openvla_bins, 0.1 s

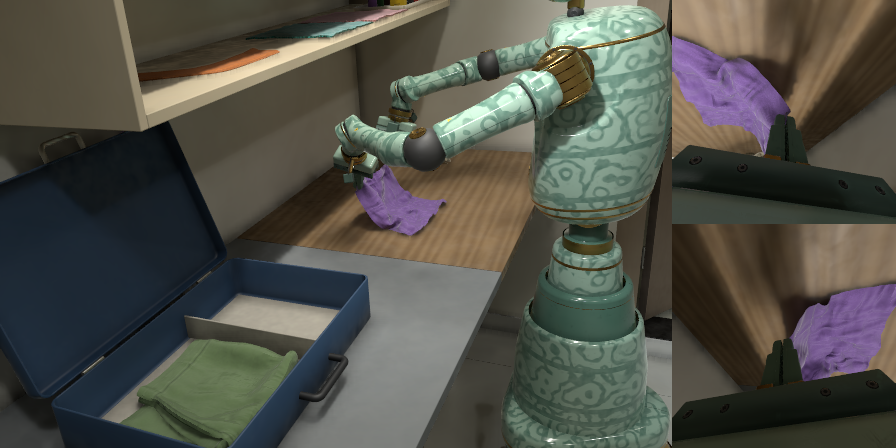R 160 -198 1991, -22 94 25, 91 29 -31, 1. L 61 -111 1805, 10 55 83, -90 -30 30, 2. Base. Camera 748, -9 -92 -39

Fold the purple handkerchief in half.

128 132 130 128 128 128 0 128 132 131 129 127 130 0 128 128 128
